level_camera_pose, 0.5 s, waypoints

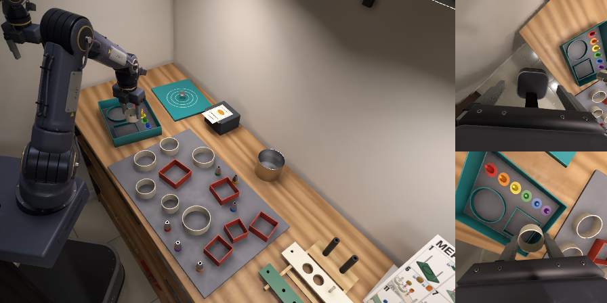R -284 812 914, 0 100 -1, 93 0 -37, 52. L -613 637 963, 0 100 0, 99 0 -11, 110. Base. Camera 1791, 9 73 68, 99 -12 0
R429703478500600499593500463052 L347659491500600500599500489110 B500500500

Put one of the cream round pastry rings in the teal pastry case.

R407708505500600499593500464048
